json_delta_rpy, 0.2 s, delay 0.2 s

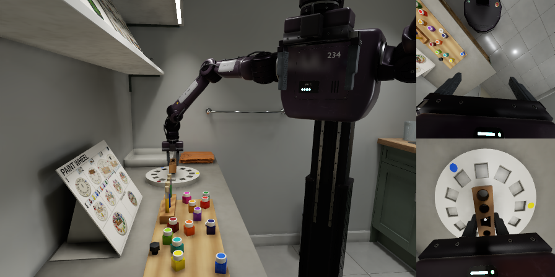R 77 -742 84, 1 1 -100, -70 72 0, 35. L 490 82 486, 0 0 -100, 0 100 0, 110. Base. Camera 999 236 470, -77 -61 -18, -63 78 1

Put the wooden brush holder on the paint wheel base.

{"right": {"position": {"x": 0.3, "y": -0.2, "z": -5.2}, "grip": 0.00}}
